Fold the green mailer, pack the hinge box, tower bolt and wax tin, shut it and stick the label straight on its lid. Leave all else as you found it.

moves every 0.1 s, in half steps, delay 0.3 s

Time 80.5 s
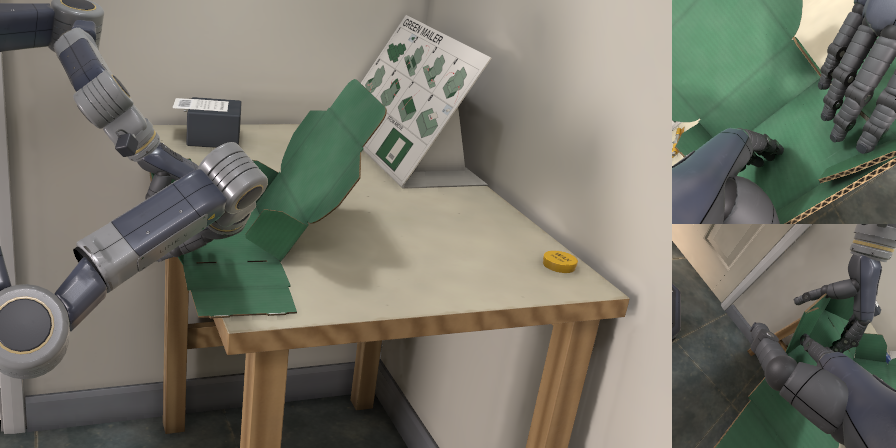C524 R467645524518598510454500589066t596571563i530649590m504655601r482644598l460622585e424626450 L448643567502600501404503474096t516512622i521394624m505393625r488393622l472397603e389580631

Rt510468485i500493510 Lt501497501m501511502
Rt505468484i506491512 Lt501498500
Rt501471485i509490511 Lt500499500
Rt499479489i509490510
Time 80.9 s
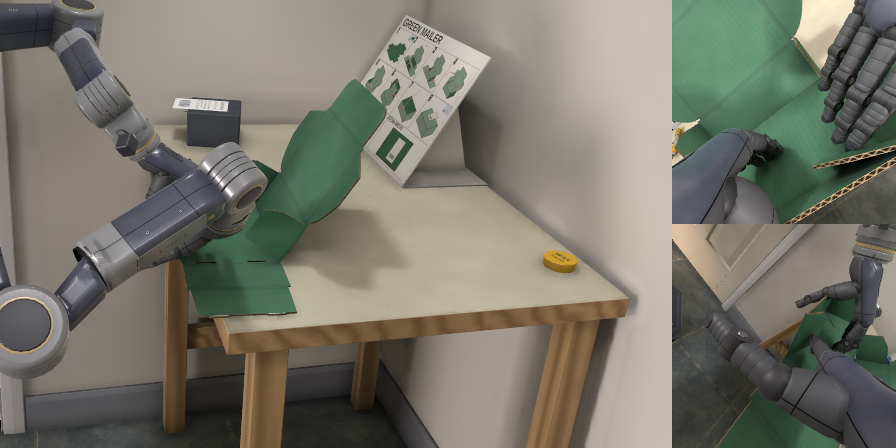C524 R467645524518598510453500588096t620536549i521649590m504654602r482644598l460622585e424626450 L448643567502600501404502474096t516509623i521394624m505393625r488393622l472397603e389580631

Ri509493506 Lm500511502
Ri507499501 Lt500499500
Ri505505495
Ri502510489
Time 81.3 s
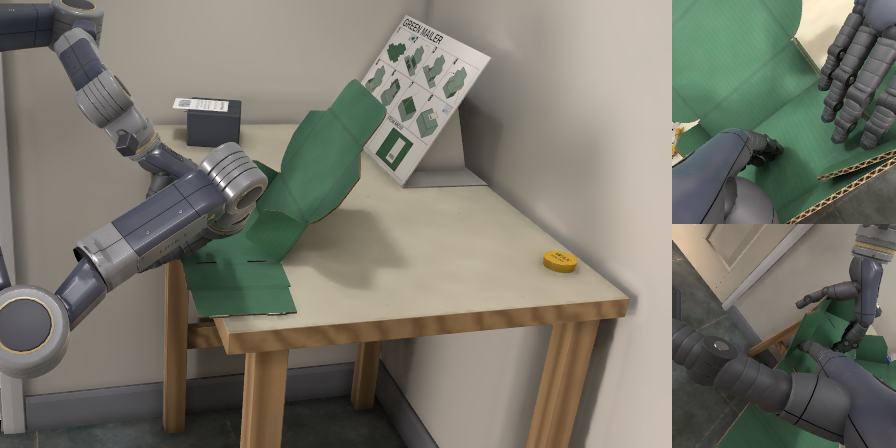C524 R467645524518598510453500588096t622503532i529638603m504653602r482644598l460622585e424626450 L448643567502600501404502474096t515509623i521394624m505393625r488393622l472397603e389580631

Ri499509489
Ri495505493
Ri493504494 Lt501499501
R498500501i493504494
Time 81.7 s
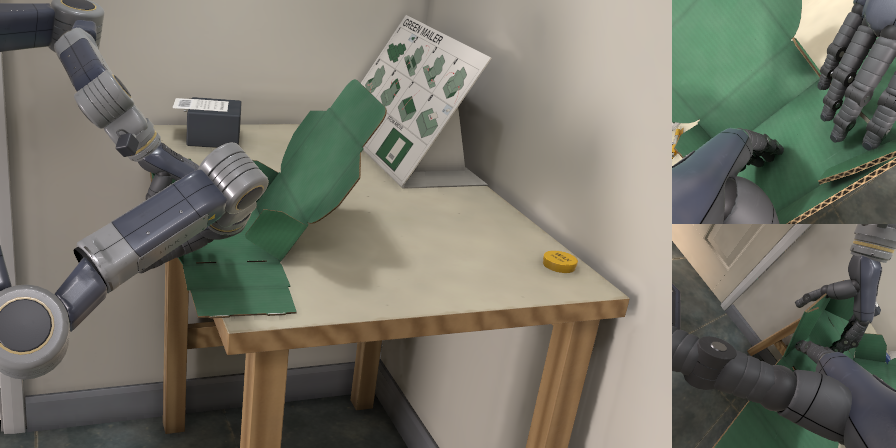C524 R468645524518598510454500589096t622502532i530644597m504653602r482644598l460622585e424626450 L448643567502600501403503474096t515508623i521394624m504393625r488393622l472397603e389580631

Ri497504494
Ri503504495
Ri510503495 Lt502499500
Ri511503495 Lm501512502
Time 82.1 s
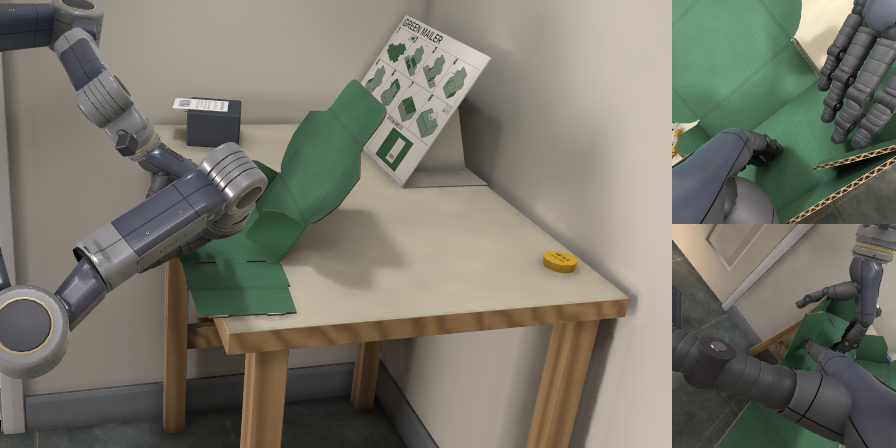C524 R467645524518598510453500588096t622502532i521647592m504653602r482644598l460622585e424626450 L448643567502600501403502474096t515509623i521394624m504393625r488393622l472397603e389580631

Ri510499501
Ri508493508
Ri505491511
Ri502491512
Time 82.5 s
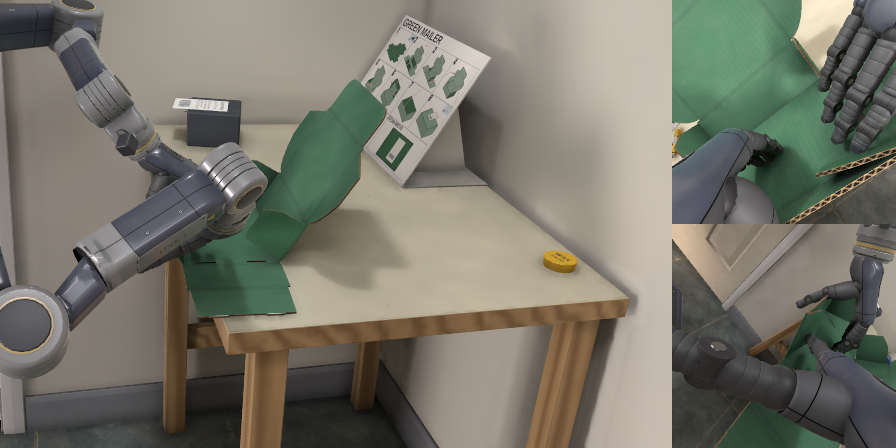C524 R467645524518598510453500588096t622502532i529650588m504653602r482644598l460622585e424626450 L448643567502600501403502474096t516508623i521394624m504394625r488393622l472397603e389580631

Ri499490511 Lt499500500
Ri496490510
Ri494497503
Ri494502497
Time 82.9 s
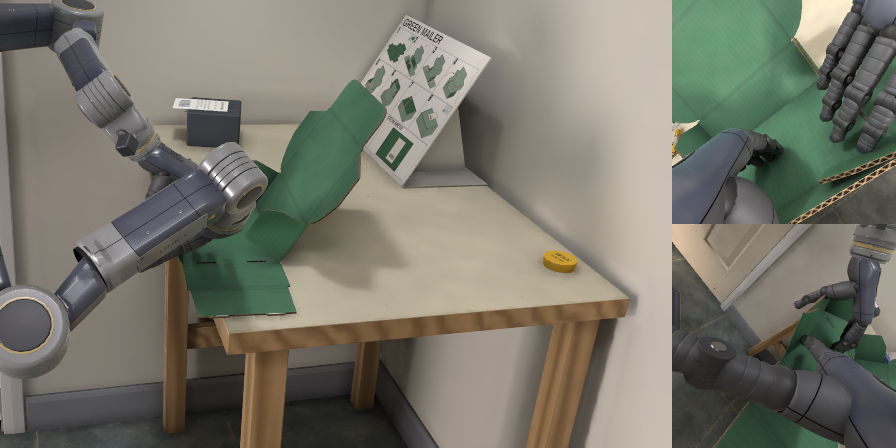C524 R467645524518598510454499589096t622502532i530644596m504653602r482644598l460622585e424626450 L448643567502600501403503474096t517508623i521394624m504393625r488393622l472397603e389580631

Ri496509490
Ri500509489
Ri505509489 Lm500511502
Ri510506492
